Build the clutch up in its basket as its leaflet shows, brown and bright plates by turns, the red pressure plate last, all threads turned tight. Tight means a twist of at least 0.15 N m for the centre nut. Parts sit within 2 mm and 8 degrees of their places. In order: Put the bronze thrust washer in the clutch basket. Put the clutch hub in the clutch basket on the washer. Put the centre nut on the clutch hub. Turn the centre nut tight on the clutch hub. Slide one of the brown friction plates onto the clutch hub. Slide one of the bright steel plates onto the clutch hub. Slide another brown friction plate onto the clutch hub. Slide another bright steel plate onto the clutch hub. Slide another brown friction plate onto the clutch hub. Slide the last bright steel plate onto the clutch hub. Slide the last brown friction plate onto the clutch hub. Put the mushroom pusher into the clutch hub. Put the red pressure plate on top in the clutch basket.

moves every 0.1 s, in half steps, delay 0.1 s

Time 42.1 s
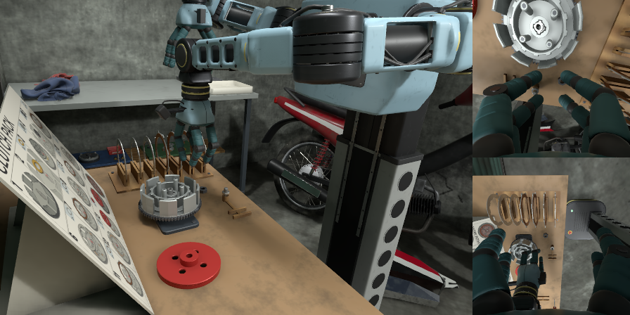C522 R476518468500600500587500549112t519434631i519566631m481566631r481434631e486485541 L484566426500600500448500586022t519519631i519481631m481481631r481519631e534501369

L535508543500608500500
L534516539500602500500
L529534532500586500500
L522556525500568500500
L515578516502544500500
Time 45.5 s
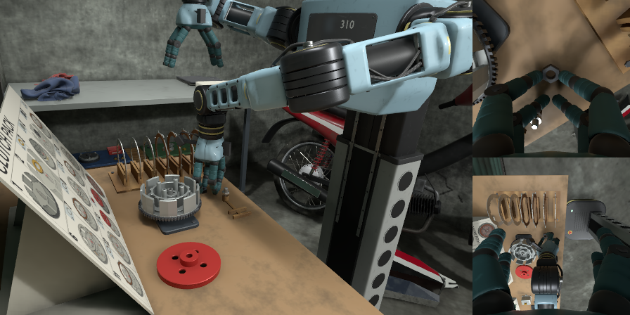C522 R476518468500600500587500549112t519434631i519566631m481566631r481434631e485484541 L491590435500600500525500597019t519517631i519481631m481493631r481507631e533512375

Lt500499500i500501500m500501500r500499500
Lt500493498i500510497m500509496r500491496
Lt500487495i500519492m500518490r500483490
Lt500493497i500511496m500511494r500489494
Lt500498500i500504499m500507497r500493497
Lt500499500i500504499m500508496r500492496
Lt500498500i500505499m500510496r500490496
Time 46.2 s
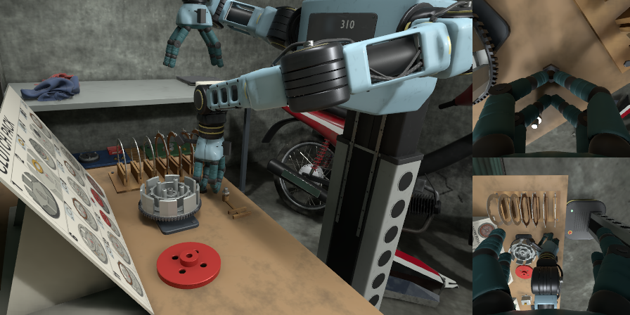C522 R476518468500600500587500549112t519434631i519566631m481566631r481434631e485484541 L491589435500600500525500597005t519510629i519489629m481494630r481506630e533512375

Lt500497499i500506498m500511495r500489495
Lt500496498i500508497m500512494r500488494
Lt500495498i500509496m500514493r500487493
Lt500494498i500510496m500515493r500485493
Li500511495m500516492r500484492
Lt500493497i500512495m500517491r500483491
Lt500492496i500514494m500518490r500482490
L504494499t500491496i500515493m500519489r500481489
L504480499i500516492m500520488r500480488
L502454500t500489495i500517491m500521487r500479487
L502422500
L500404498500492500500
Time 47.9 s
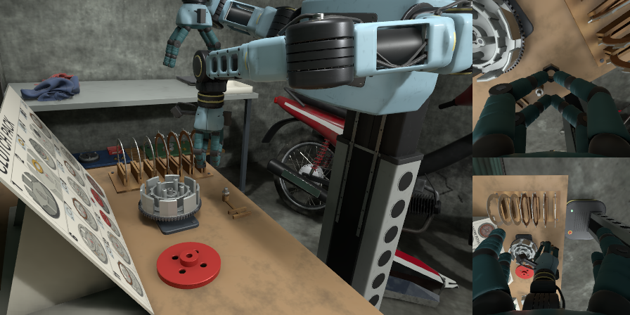C522 R476518468500600500587500549112t519434631i519566631m481566631r481434631e485484541 L489570434500600501503499600005t519510629i519489629m481495630r481505630e533502371

L482480472500402500500
L480486473500394500500
L479490471500390500500
L479494471500390500500
L479496471498390500500
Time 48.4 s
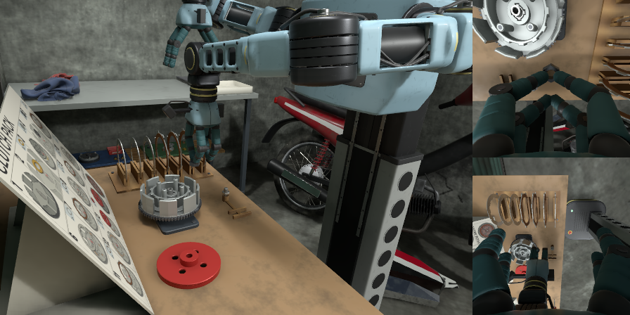C522 R476518468500600500587500549112t519434631i519566631m481566631r481434631e486484541 L485567428500600500440499580005t519510629i519489629m481495630r481505630e534502369

L479498471498390500500
L479500471498390500500
L479500471500390500500
L479500471500388500500
L479498471500388500500
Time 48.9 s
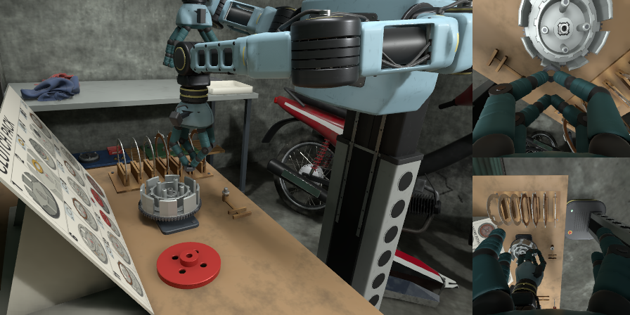C522 R476518468500600500587500549112t519434631i519566631m481566631r481434631e486485541 L481567423500600500402500520005t519510629i519489629m481495630r481505630e534502369

L479498471500388502500
L479498471500390502500
L479500471500390502500
L479500471500390500500
L479500471500388500500
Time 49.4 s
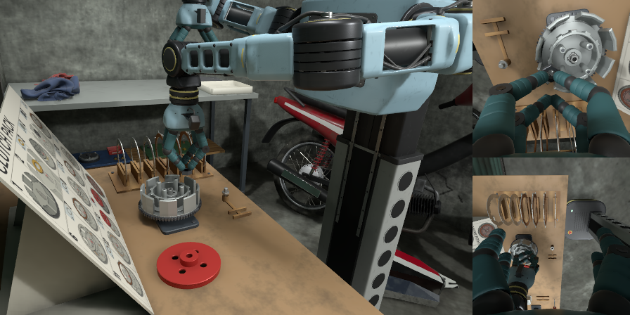C522 R476518468500600500587500549112t519434631i519566631m481566631r481434631e486485541 L476567418500600500414500450005t519510629i519489629m481495630r481505630e534503368

L479498471500388500500
L479498471500388500500
L479498471500388500500
L479498471500388500500
L479498469498390500500
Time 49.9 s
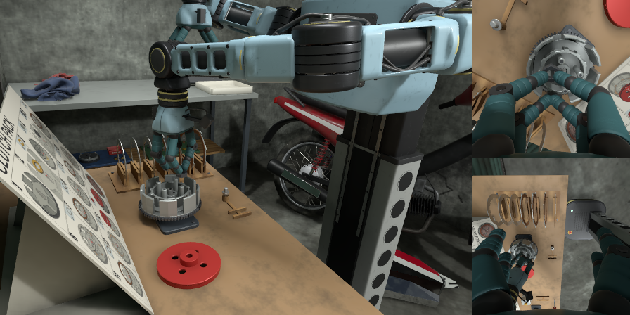C522 R476518468500600500587500549112t519434631i519566631m481566631r481434631e486485541 L472567412501600500470500405005t519510629i519489629m481495630r481505630e534503368

L479500469498390502500
L481502470498390502500
L484514474500402502500
L489534479500424502500
L494540487500452500500
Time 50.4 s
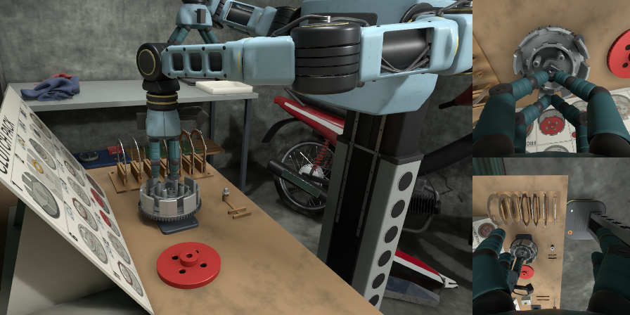C522 R476518468500600500587500549112t519434631i519566631m481566631r481434631e486485541 L467570407500600500540500408005t519510629i519489629m481495630r481505630e534505369

L497532492
hold
L502506500
L504502499500498502500
hold
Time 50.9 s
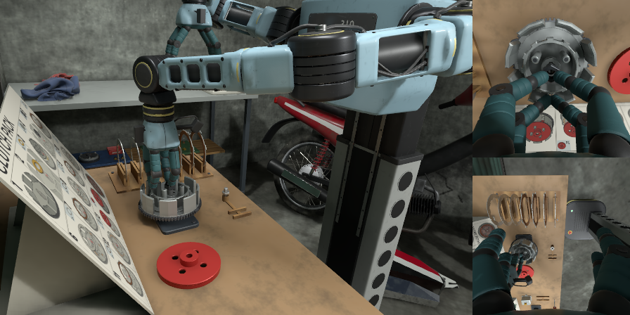C522 R476518468500600500587500549112t519434631i519566631m481566631r481434631e486485541 L467573406500600500547500412005t519510629i519489629m481495630r481505630e534507370

hold
L504498499500500500500
hold
L502498500
hold
L502502500
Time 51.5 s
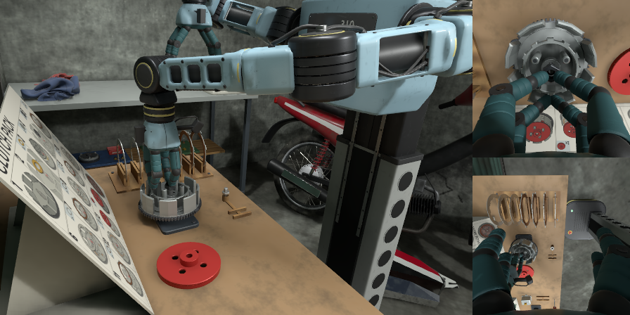C522 R476518468500600500587500549112t519434631i519566631m481566631r481434631e486485541 L467573406500600500547500412005t519510629i519489629m481495630r481505630e534507370

L504504499
L504506499
L504506499
L502506500
L502508500
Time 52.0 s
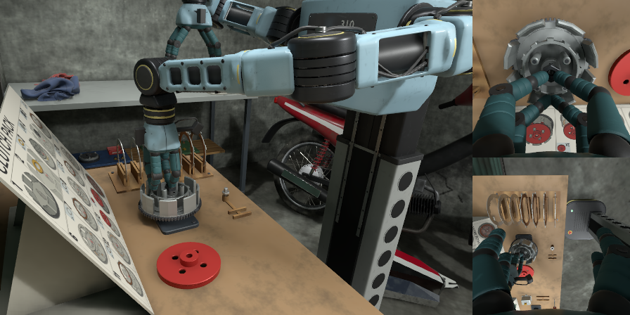C522 R476518468500600500587500549112t519434631i519566631m481566631r481434631e486485541 L467574406500600500547500412005t519510629i519489629m481495630r481505630e534507370

L502508500
hold
hold
hold
L501502506500544500500
L500504514500588500500
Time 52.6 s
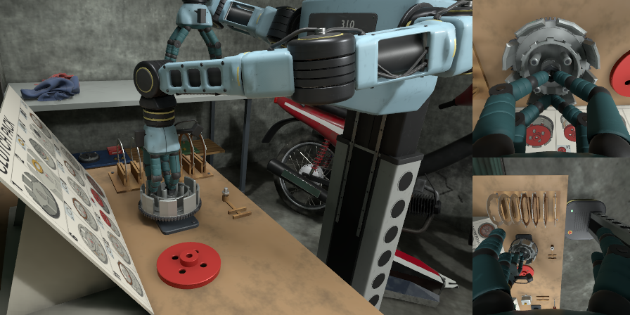C522 R476518468500600500587500549112t519434631i519566631m481566631r481434631e486485541 L467575406500600500544500410005t519510629i519489629m481495630r481505630e534508371

L499504520500626500500
L503504522500642500500
L508504523500648500500
L511504523500650500500
L515504520500652502500
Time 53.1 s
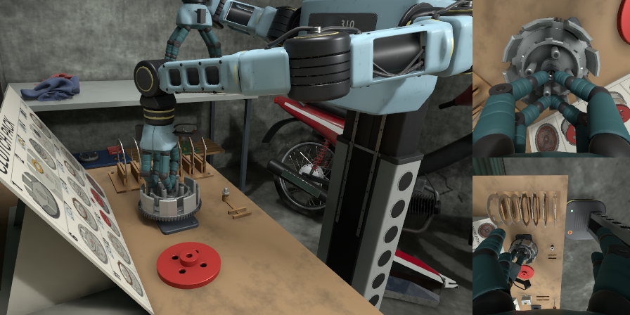C522 R476518468500600500587500549112t519434631i519566631m481566631r481434631e486485541 L467575410500600499460499408005t519510629i519489629m481495630r481505630e533507373

L519504517502652500500
L522504515502652500500
L524504511500652500500
L525504506500652500500
L527504502500652500500
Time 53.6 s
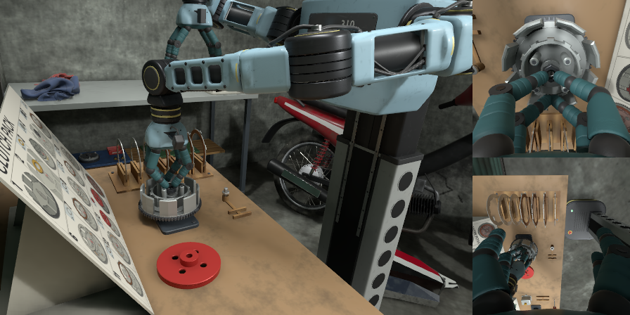C522 R476518468500600500587500549112t519434631i519566631m481566631r481434631e485485541 L470575413500600499401499483005t519510629i519489629m481495630r481505630e533506372

L526504496502650500500
L525504492502652500500
L524504486502652500500
L522504483502652500500
L517504481500652500500
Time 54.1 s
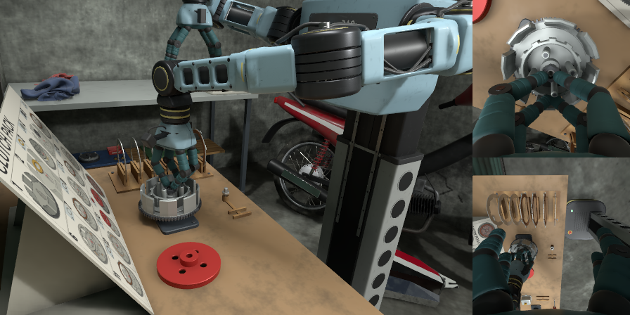C522 R476518468500600500587500549112t519434631i519566631m481566631r481434631e486485541 L474575412499600500432499573005t519510629i519489629m481495630r481505630e535505367

L513504478500652500500
L509504476500652500500
L504504475500652498500
L498504476500652498500
L494504477500652498500
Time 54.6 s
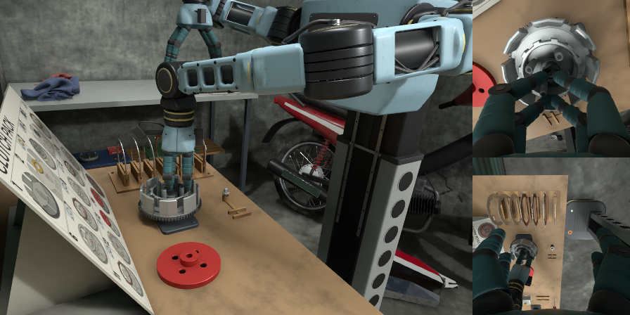C522 R476518468500600500587500549112t519434631i519566631m481566631r481434631e486485541 L476575408499600500513500599005t519510629i519488629m481495630r481505630e537505363

L491504479500652500500
L487504482500652500500
L484504486500652500500
L482504490500644500500
L487504494500608500500
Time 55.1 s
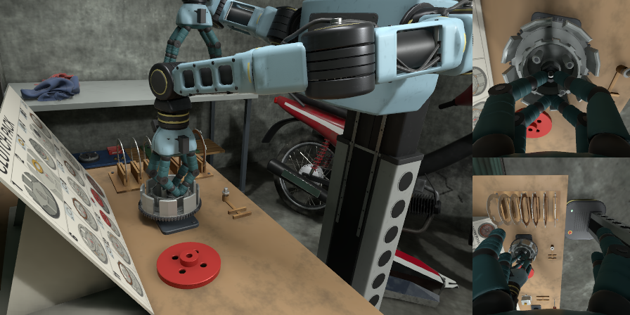C522 R476518468500600500587500549112t519434631i519566631m481566631r481434631e486485541 L473575404500600501594500535005t519510629i519488629m481495630r481505630e537504364

Li500518492m500521488r500479488
Lt500493497i500513495m500514492r500486492
Lt500500501i500504499m500501498r500499498
L502504500498504500500t500504502i500497502m500491501r500509501
Lt500505502i500496502m500491501r500509501
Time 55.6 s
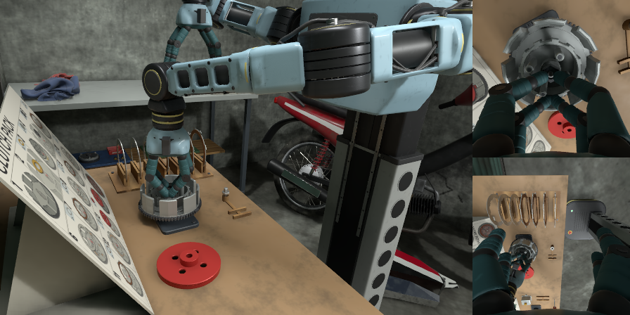C522 R476518468500600500587500549112t519434631i519566631m481566631r481434631e486485541 L472575404500600501600500508005t519510629i519489629m481493630r481506630e536505365

Lt500506502i500495502
Lt500507503i500494503m500495501
L504500499t500507502r500502500
L504496499t500504501i500493503m500499500
L504494499t499503501i500493503
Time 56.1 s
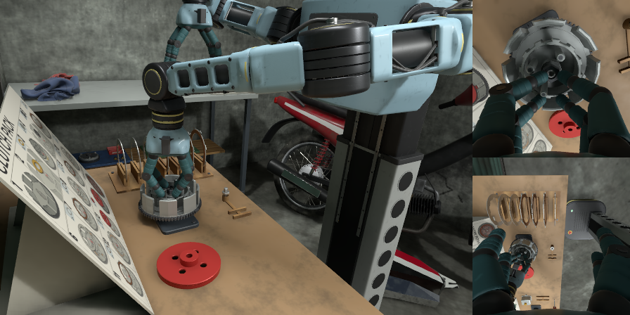C522 R476518468500600500587500549112t519434631i519566631m481566631r481434631e486485541 L472575404500600501600500507012t519516631i519488630m481485631r481515631e536504365

L504490499500494500500t499496501i500502502m500505500r500495500
L512490498498456500500t500495500i500500501
L518492499498412500500t500494499i500501499m500505500
L523496505496374499500t500492497i500513495m500510496r500491497
L524498511495356497500t500488494i500521491m500517492r500484492
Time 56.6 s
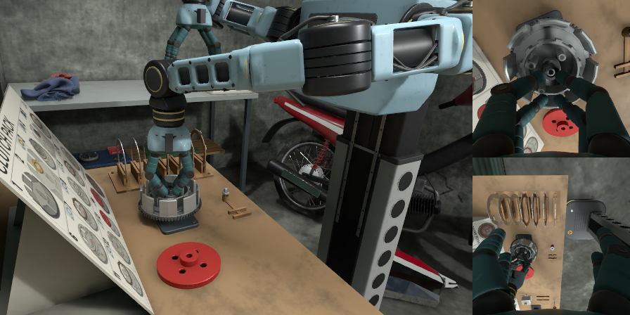C522 R476518468500600500587500549112t519434631i519566631m481566631r481434631e486485541 L473574404500600499592500540005t518509631i519488631m481491631r481509630e537504364

L523500517497348496500t500500501i500502500m500499500r500501500
L519500521497346496500t500503502r500503502
L514498524497346496500r500503502
L508498525499346494500
L504498526499346494500e492498517
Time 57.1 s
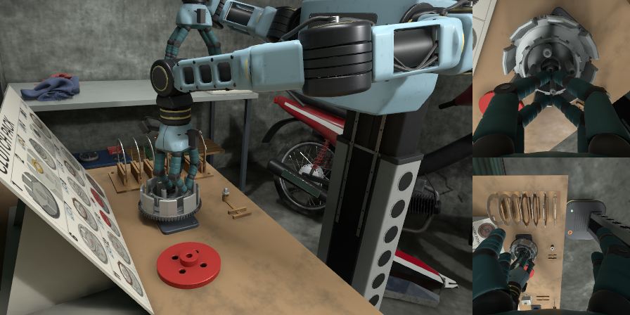C522 R476518468500600500587500549112t519434631i519566631m481566631r481434631e486485541 L476574407503600499526500597002t518509631i519491631m481491630r481509631e536504365

L498498527501346496500m500500501e490498518
L493498523501346496500e492502515
L489498520501346496500
L484498517504346497500
L482498513502344498500
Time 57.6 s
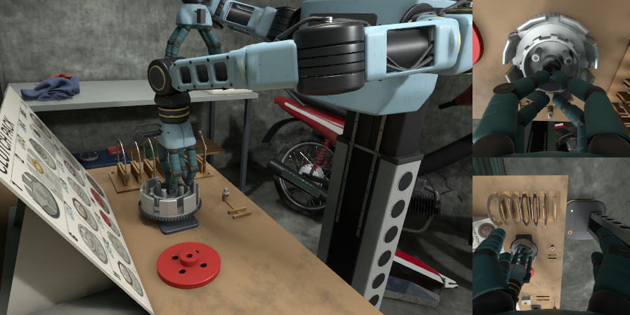C522 R476518468500600500587500549112t519434631i519566631m481566631r481434631e486485541 L475574412505600505432500573003t518509631i519490631m481490631r481510631e535505367

L479498509502344500500
L478498503502344500500
L478498499500346500500
L477498493500346500500
L480500489500346500500
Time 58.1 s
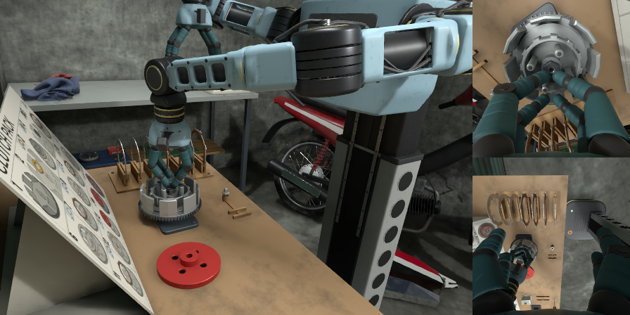C522 R476518468500600500587500549112t519434631i519566631m481566631r481434631e486485541 L470574413498600507405500470003t518509631i519490631m481491631r481510631e534505368

L482500485500346502500
L485500480500346502500
L491498477500346502500
L494498475500346500500
L500498474500346500500
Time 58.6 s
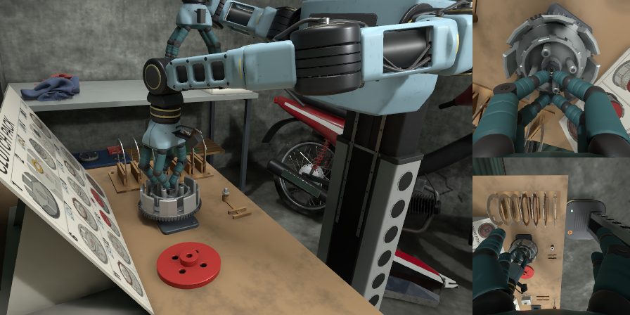C522 R476518468500600500587500549112t519434631i519566631m481566631r481434631e486485541 L466574410492600503465500406003t518509631i519490631m481491631r481510631e534504368

L504498475500344500500
L509498476500352500500
L510498482500390500500
L506500489500434500500
hold
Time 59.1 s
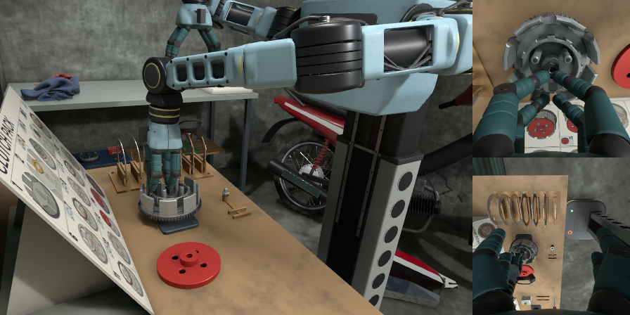C522 R476518468500600500587500549112t519434631i519566631m481566631r481434631e486485541 L467574406494600496556500417003t518509631i519490631m481491631r481510631e534504368

hold
hold
hold
L504500499500500502500
L504502499
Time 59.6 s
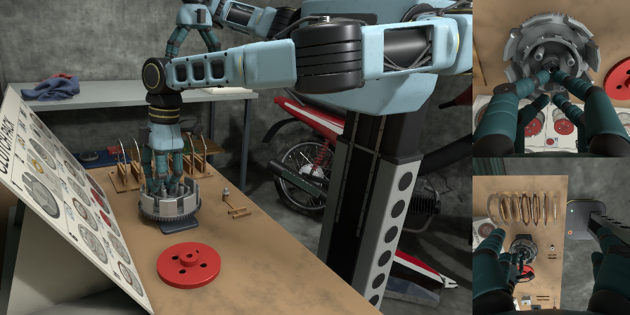C522 R476518468500600500587500549112t519434631i519566631m481566631r481434631e486485541 L467574405494600495560500420003t518509631i519490631m481491631r481510631e534504368

L504508499t500501500
L502512502500508500500
L499512508500548500500
L496512515500596500500
L495512521500636502500i500501500
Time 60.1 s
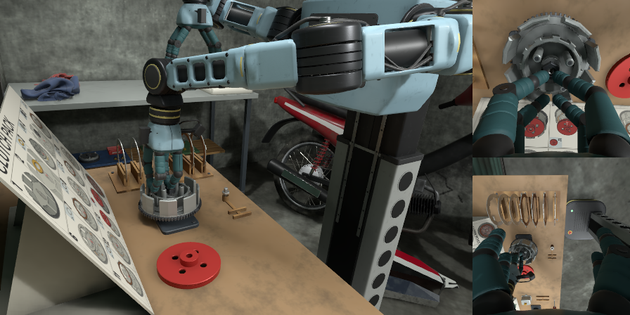C522 R476518468500600500587500549112t519434631i519566631m481566631r481434631e486485541 L467574407493600497536500407003t519508630i519489631m481491631r481510631e534504368

L498510525500656502500
L502510526500664502500t500503502
L508510527500666502500i500503500
L514510524500668502500
L519510521500668502500i500504499
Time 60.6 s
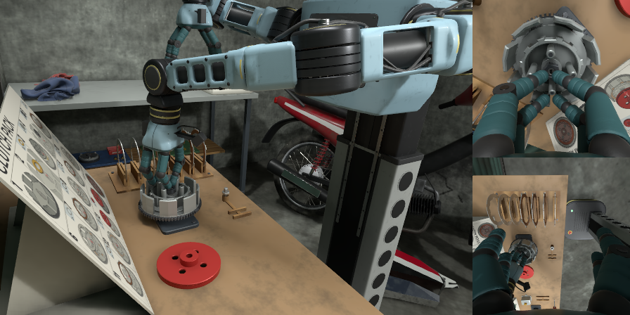C522 R476518468500600500587500549112t519434631i519566631m481566631r481434631e485485541 L467574411494600504445500416003t519508630i519489632m481491631r481510631e534505369

L523510517502668502500t499504502
L526510512502668502500
L529510506502668500500
L529510502502668500500t499504503i500504498
L530510496502668500500
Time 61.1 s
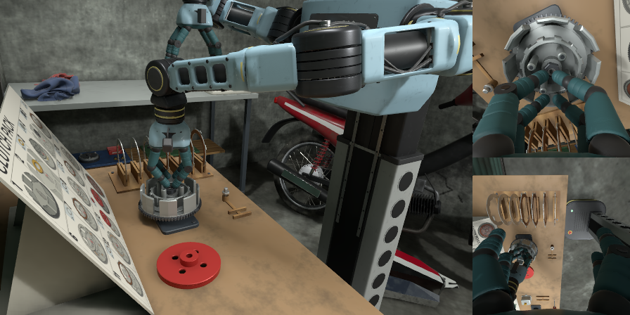C522 R476518468500600500587500549112t519434631i519566631m481566631r481434631e485485541 L472574413501600506402500521003t519508631i519489632m481491631r481510631e535505368

L527510490502668498500t499505503i500505498
L526512484502668498500
L521512481502668498500
L517512475501668496500t499507503i500506498
L512510474501668496500i500507497
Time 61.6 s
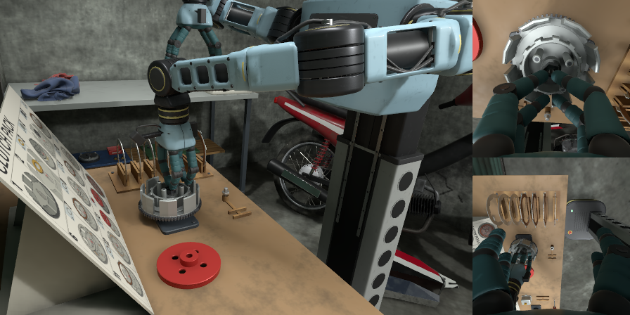C522 R476518468500600500587500549112t519434631i519566631m481566631r481434631e485485541 L476574410505600502473500596003t519508631i519489632m481491631r481510631e535505367

L506510473499670496500
L500512474499670496500t499507503i500507497
L494512475497670496500t499508502i500507497
L489512477497668496500
L485512482497668496500
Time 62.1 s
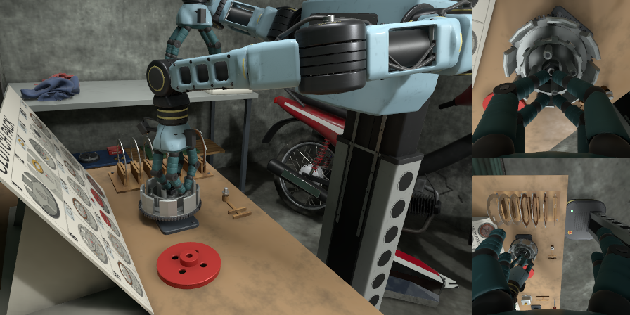C522 R476518468500600500587500549112t519434631i519566631m481566631r481434631e486485541 L474574405504600495565501576002t518509631i519491631m481491631r481510631e535504367

L482510487498668498500
L480510491496668499500t499507503i500502500
L479510495496660501500i500497502
L485510496496620501500t499508504
L491508497i500497501
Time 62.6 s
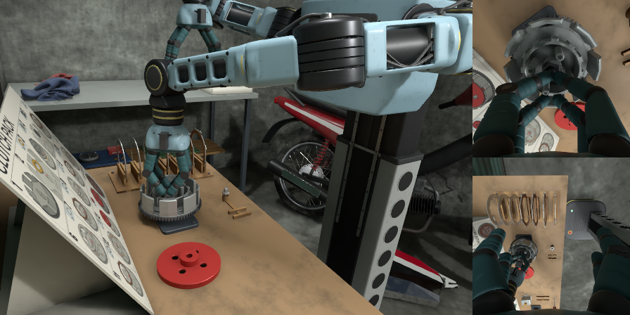C522 R476518468500600500587500549112t519434631i519566631m481566631r481434631e485485541 L470574404498600493598501482000t518509631i519493630m481491631r481510631e535503367

L497500496498534498500i500497501
L501492496498506500500
L511492494498458500500t500508503i500499500
L520492497498408500500t501502501
L526492500500368500500t501500500
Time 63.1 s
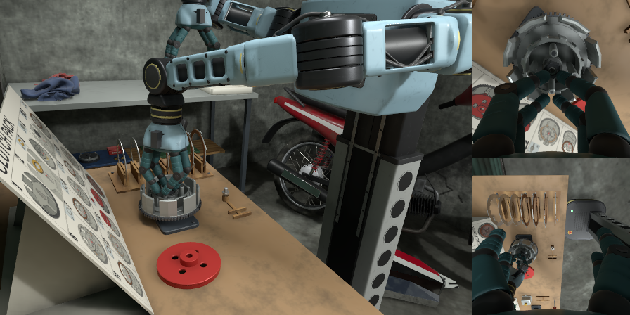C522 R476518468500600500587500549112t519434631i519566631m481566631r481434631e485485541 L471574403499600492600500494007t518514633i519491631m481491631r481510631e535502367

L529496506500348500500t501499499
L528498510500340500500t500497498
L524500515500336500500t500496498
L521500517500336500500
L517498522500336500500e500502502
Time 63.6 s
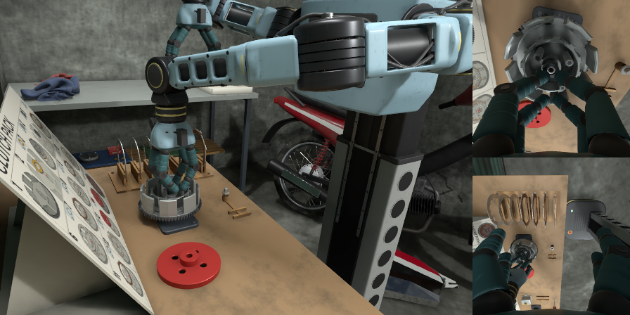C522 R476518468500600500587500549112t519434631i519566631m481566631r481434631e486485541 L475573406506600496555500584004t519510631i519490631m481491631r481510631e535503367

L514498524502336500500e498502502
L508498527502336500500
L502500526502336500500
L496500525500336500500
L489500522500336500500
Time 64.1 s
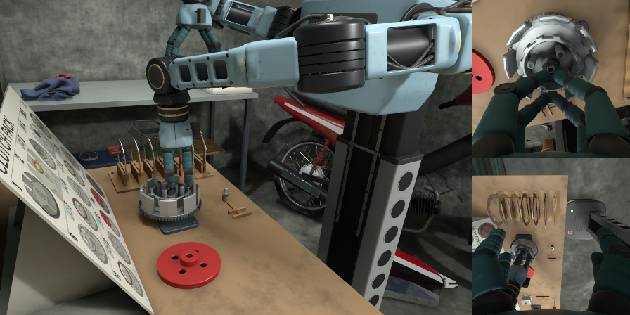C522 R476518468500600500587500549112t519434631i519566631m481566631r481434631e486485541 L476573411506600504453500588003t519510631i519490631m481491631r481510631e535504367

L485498518500336500500
L480498515502336500500
L477498511502336500500
L477498506502338500500
L478498499500338500500
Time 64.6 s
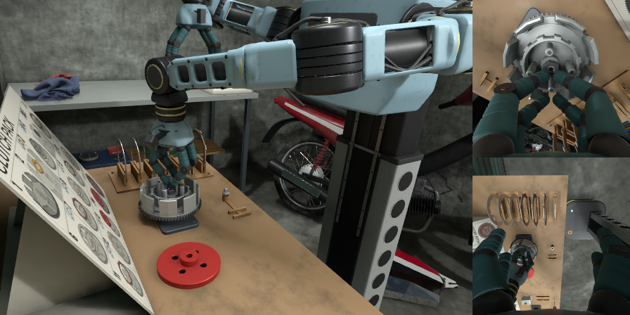C522 R476518468500600500587500549112t519434631i519566631m481566631r481434631e486485541 L471573414500600508400500500003t519510631i519490631m481491631r481510631e535504368

L478498491500336500500
L478498487500336502500
L481498483500336502500
L485500478500336502500
L490500475502336500500
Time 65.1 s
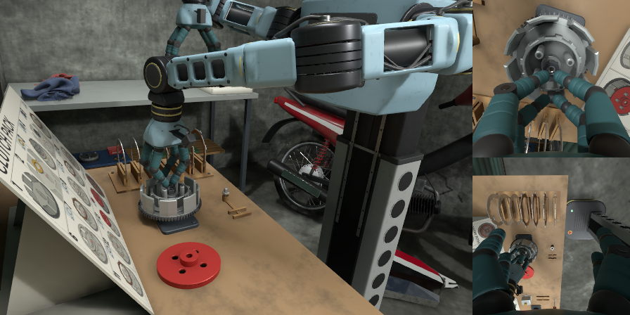C522 R476518468500600500587500549112t519434631i519566631m481566631r481434631e486485541 L467573411493600504452500412003t519510631i519490631m481491631r481510631e534504368

L496500474502336500500
L502498473502336500500
L506498475500344500500
L507498481500384500500
hold
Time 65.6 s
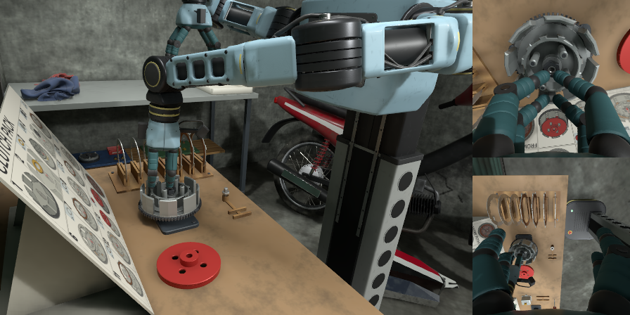C522 R476518468500600500587500549112t519434631i519566631m481566631r481434631e486485541 L466573406493600497540500409003t519510631i519490631m481491631r481510631e534503368

L505498495500470502500
hold
hold
hold
hold
L502506498500500498500
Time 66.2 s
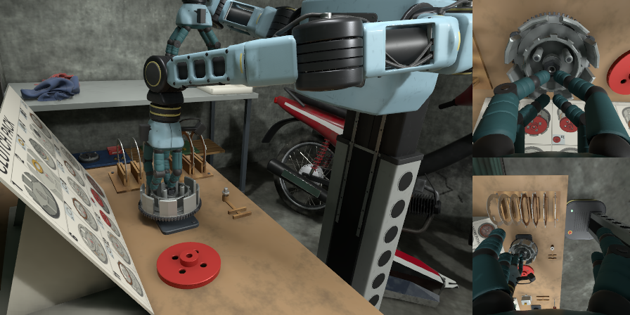C522 R476518468500600500587500549112t519434631i519566631m481566631r481434631e486485541 L467573406492600496552501415003t519510631i519490631m481491631r481510631e535503367

L502512498
L502518498
L502518500500508500500
L501514508500548500500
L498512514500594500500
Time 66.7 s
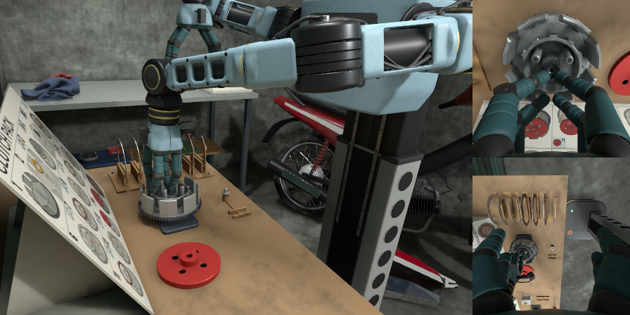C522 R476518468500600500587500549112t519434631i519566631m481566631r481434631e486484541 L466575406493600497543500410003t518511632i519491630m481491631r481510631e534504368

L499512520500634500500t500498500
L504512524500654500500i500498502
L508510525500662502500t500498499
L514512526500664502500
L519512521500666502500
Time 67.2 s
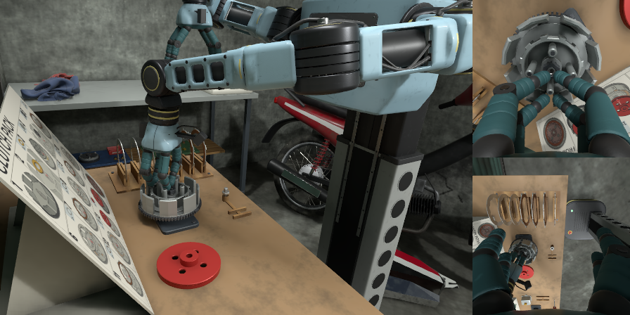C522 R476518468500600500587500549112t519434631i519566631m481566631r481434631e485485541 L466575411494600504458501409003t518511631i519492630m481491631r481510631e534505369

L523510519500666502500t500497499i500497503
L526510512500666502500
L529510508502666502500
L531512502502666502500i500496503
L530512496502666500500t500496499
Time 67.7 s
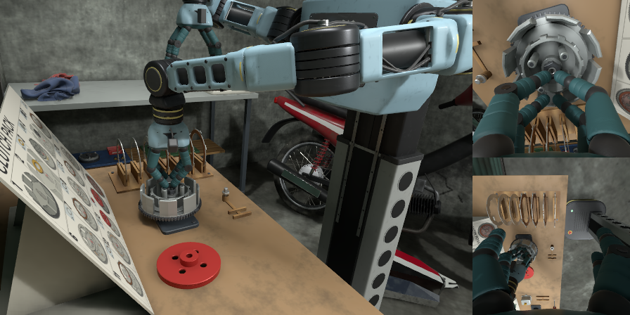C522 R476518468500600500587500549112t519434631i519566631m481566631r481434631e485484541 L471575413501600507400501505003t518511631i519492630m481491631r481510631e534505369

L529512490502666500500i500495504
L526512484502666500500
L521512481504666499500t501495499
L519512475504666499500t501495498i500494503
L512512472504666497500
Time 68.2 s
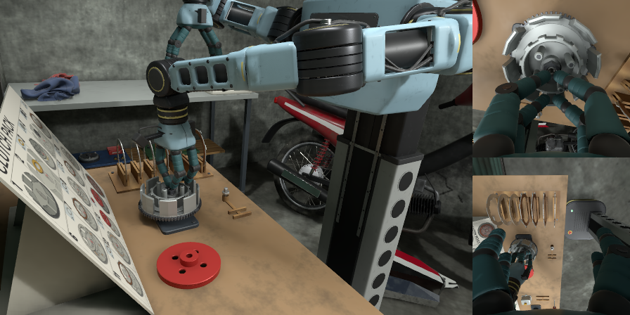C522 R477518468500600500587500549112t519434631i519566631m481566631r481434631e485485541 L476574411507600503457500590001t519509631i519491631m481491631r481510631e535505368

L508514471502666498500
L502512471502666498500t499501500
L496512472502666498500t499503501
L490512475502666498500i500493503
L487512478499666496500
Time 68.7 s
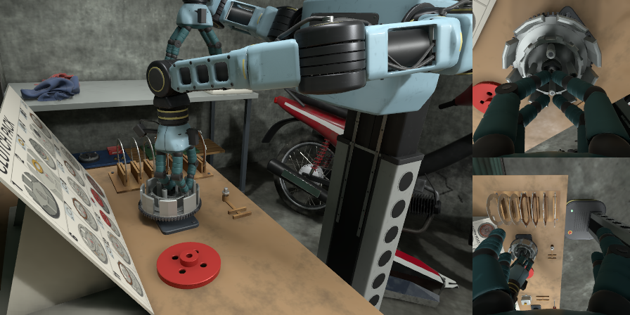C522 R476518468500600500587500549112t519434631i519566631m481566631r481434631e485485541 L475575405505600496559500581000t518508630i519492631m481491631r481510631e535504367

L481512483500666498500t500502501i500492503
L480512487498666498500
L477512493498666498500
L477512497498658498500t500503501i500491504
L484512500498618498500
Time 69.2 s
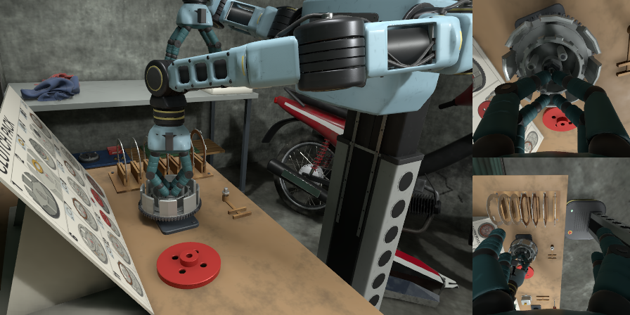C522 R476518468500600500587500549112t519434631i519566631m481566631r481434631e485485541 L471575403499600493600501497000t519508630i519492631m481491631r481510631e535503368

L492510499
L498502500498532498500t500504502i500490504
L502492500498504498500
L510492499498458498500i500490504
L518492497498408500500t500501500i500490503
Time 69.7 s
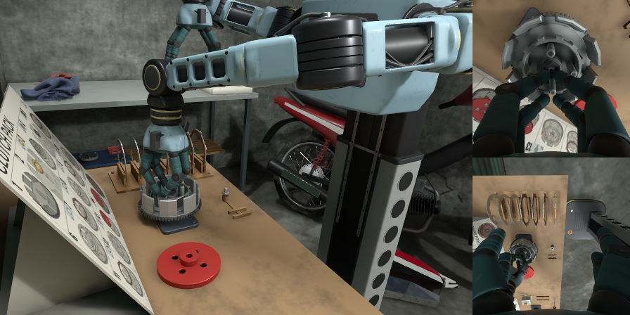C522 R476518468500600500587500549112t519434631i519566631m481566631r481434631e485485541 L470574403498600493596500472008t519512632i519487633m481491631r481510631e534503368

L526494500498368500500t500498499i500497500
L529496504498348500500i500499499
L527498508498340500500i500504498
L524498513498336500500i500505498
L521500517500336500500i500505499e498500502
